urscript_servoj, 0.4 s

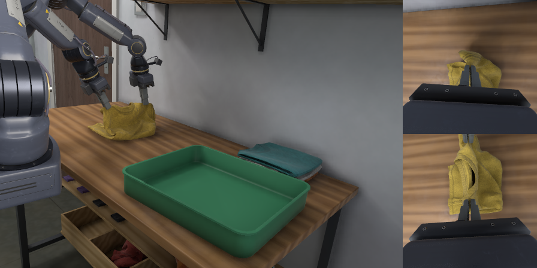R joints -84 67 -47 95 23 26 32, 434 166 111, 49 8 -87, 9 -100 -4, 4. L joints -5 46 5 80 -38 50 26, 602 171 111, 22 6 -97, -5 -100 -7, 3. Torso joints 506. Base. Camera -84 -913 392, 65 70 -30, 75 -66 8
servoj([-1.4728, 1.1685, -0.8223, 1.6633, 0.4023, 0.4565, 0.5592]) # right
rq_move(245) # right
servoj([-0.0817, 0.7976, 0.0847, 1.4024, -0.6612, 0.8694, 0.4528]) # left
rq_move(249) # left
set_torso([0.506])
set_base([0.000, 0.000, 0.0000])

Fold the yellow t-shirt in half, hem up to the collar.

servoj([-1.4732, 1.1328, -0.8286, 1.6980, 0.3959, 0.4382, 0.5431]) # right
rq_move(241) # right
servoj([-0.1164, 0.8021, 0.0781, 1.3870, -0.6645, 0.9008, 0.4727]) # left
rq_move(255) # left
set_base([0.000, 0.000, -0.0001])
